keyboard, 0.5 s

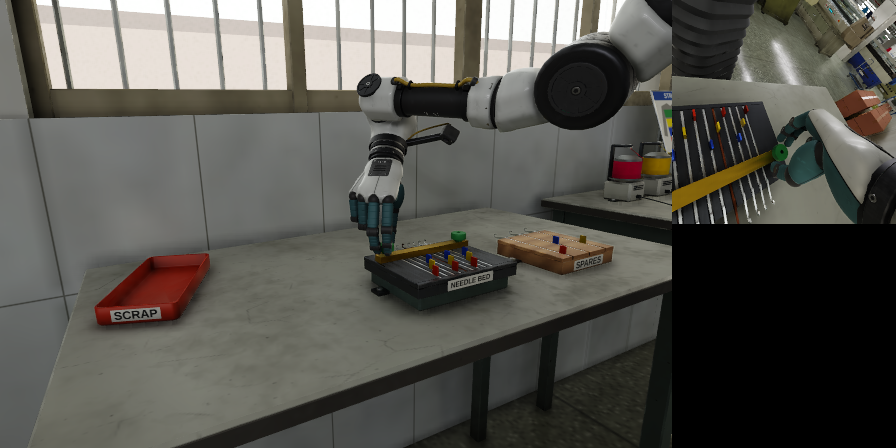R 76 190 651, 0 100 0, -37 0 -93, 32, tips 15 23 124, 23 70 125, 6 70 125, -10 40 66, -21 39 60. Base. Camera 267, -1 23 97, 100 4 0

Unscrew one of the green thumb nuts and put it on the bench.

> f1 e37
